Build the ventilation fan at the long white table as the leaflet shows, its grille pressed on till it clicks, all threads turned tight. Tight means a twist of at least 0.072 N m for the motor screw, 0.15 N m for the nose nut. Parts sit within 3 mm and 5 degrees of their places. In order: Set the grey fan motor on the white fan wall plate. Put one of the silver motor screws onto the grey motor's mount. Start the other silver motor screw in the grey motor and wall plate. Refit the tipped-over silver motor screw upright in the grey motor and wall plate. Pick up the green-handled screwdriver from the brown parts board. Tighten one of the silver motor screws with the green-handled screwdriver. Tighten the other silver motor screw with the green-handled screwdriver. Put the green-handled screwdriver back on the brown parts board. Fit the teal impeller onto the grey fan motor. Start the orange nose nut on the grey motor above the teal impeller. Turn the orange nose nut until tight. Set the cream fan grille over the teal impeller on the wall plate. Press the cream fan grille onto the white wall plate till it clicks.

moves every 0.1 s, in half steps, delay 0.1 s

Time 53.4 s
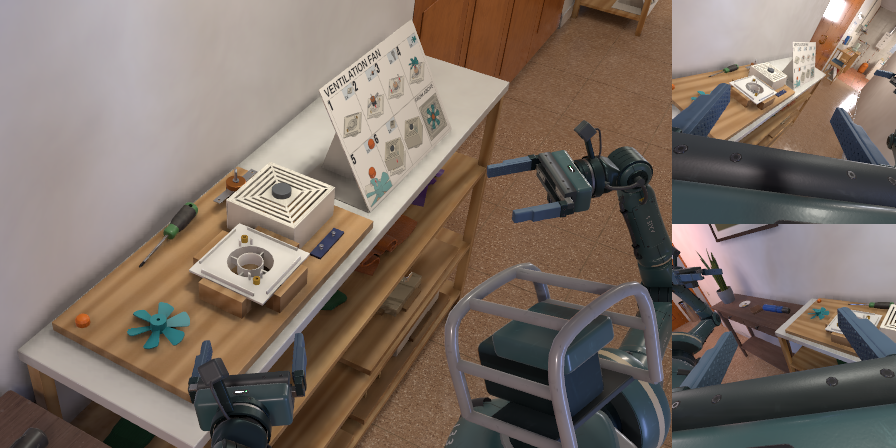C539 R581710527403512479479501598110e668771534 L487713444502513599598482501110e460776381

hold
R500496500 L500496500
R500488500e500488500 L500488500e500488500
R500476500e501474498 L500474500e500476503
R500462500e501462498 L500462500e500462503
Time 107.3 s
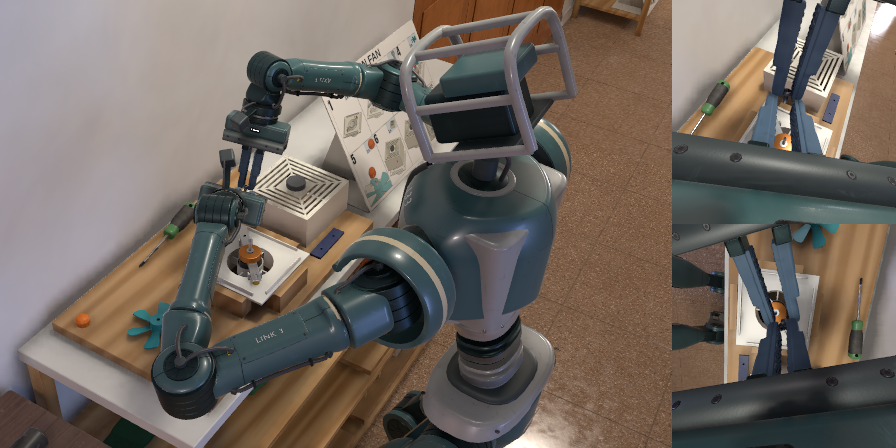C539 R474744569483594471403489520008e542720624 L474750568512548587597512480016e464736446

L494476457
L493480456497498499500
L479492445490492494500
L466508430481482488500
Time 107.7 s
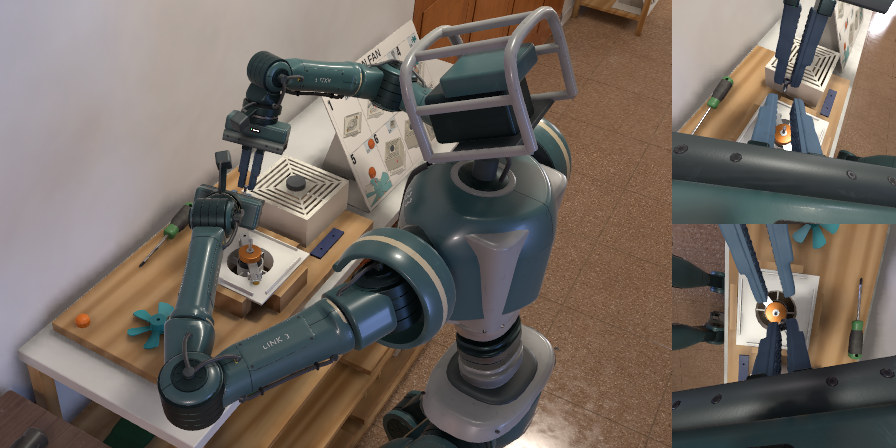C539 R474744569483594471403489520008e542720624 L473746560512549587597511480016e468733438

L457518418470468480500
L455520415462456474500
L453518416460450475500
L452520414459446477500
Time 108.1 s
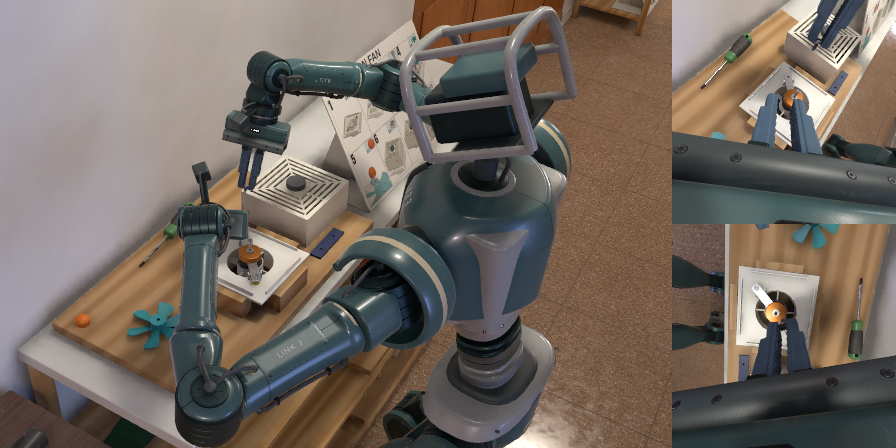C539 R474744569483594471403489520008e542720624 L465748543502564577600496500016e475727428

L454520413461442481500
L454518413465440483500
L454518413467438487500
L453518412469438490500
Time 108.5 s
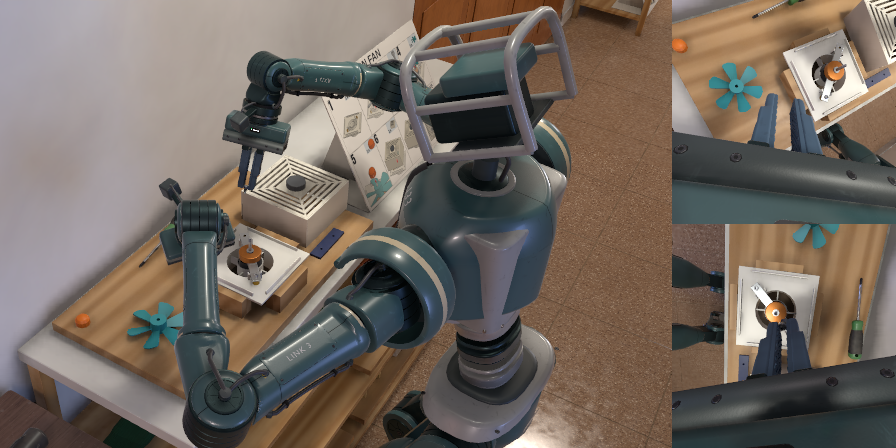C539 R474744569483594471403489520008e542720624 L455752525486583554590488542016e478724424

L456516412471438494500
L458514416476442498500
L463510429484458500500
L472508444491478501500
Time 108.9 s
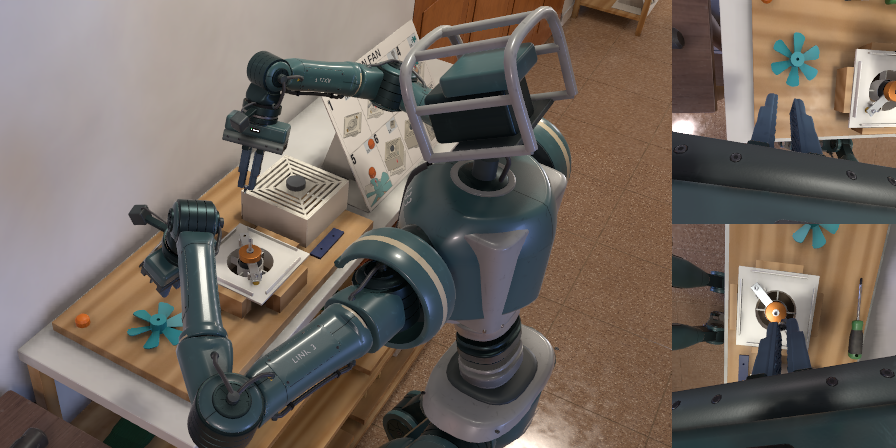C539 R474744569483594471403489520008e542720624 L446755507472592527562496578016e481723422

L485504470496492500500
L494502490
hold
hold
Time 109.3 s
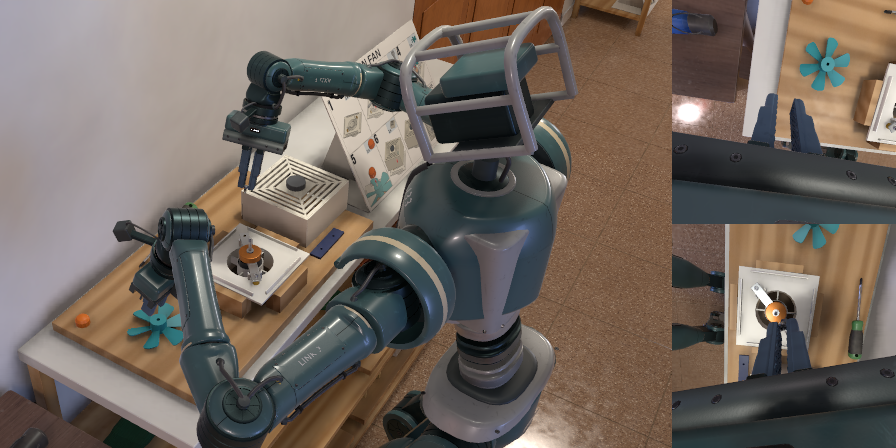C539 R474744569483594471403489520008e542720624 L442756499469593520553500585016e484722419

R499520505506482503500
R496542514513460506500
R496552516520434511500
R496550516524416514500
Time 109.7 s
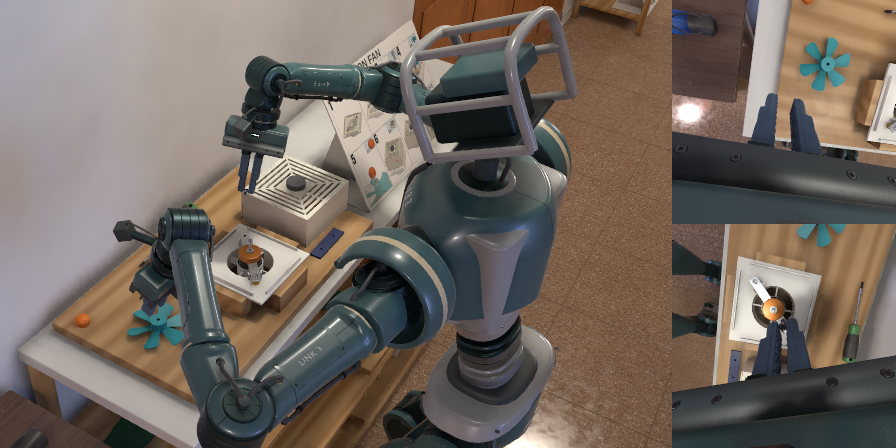C539 R474748570484595473401486507008e542722624 L442756499469593520554500584016e484722419

R497550518526404513500
R497550518525402511500
R497550518523402508500
R497550518522400506500
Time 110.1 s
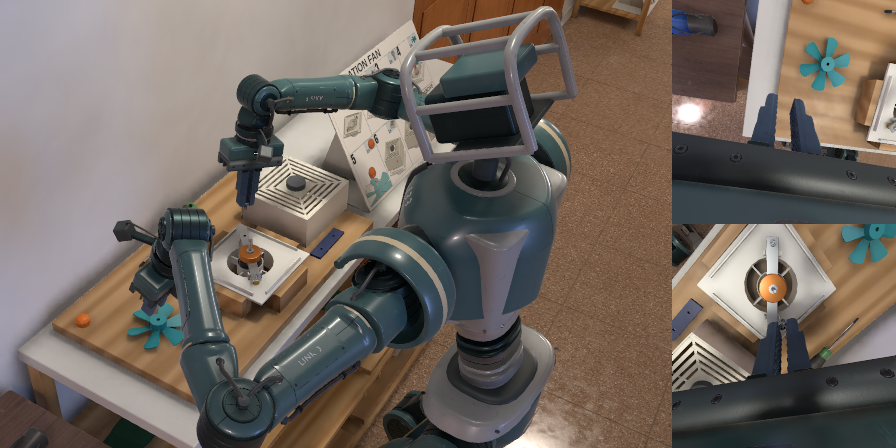C539 R473759574490598482420481444008e540725622 L442756499469593520554500584016e483722419

R497548518521400504500
R496548516520400502500
R497548515518400499500
R497546515514406496500
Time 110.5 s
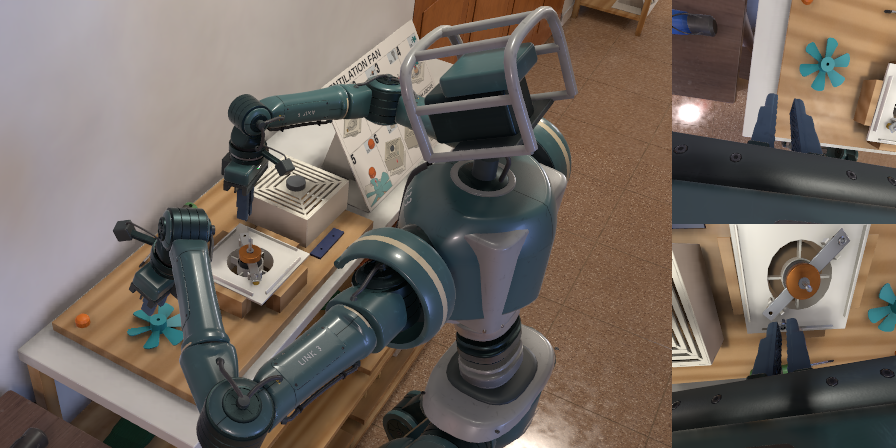C539 R472769577495600493478492403008e538726620 L442756499469593520554500584016e483722419

R497544515510428497500
R496540514508452498500
R498526508503476498500
R499510503
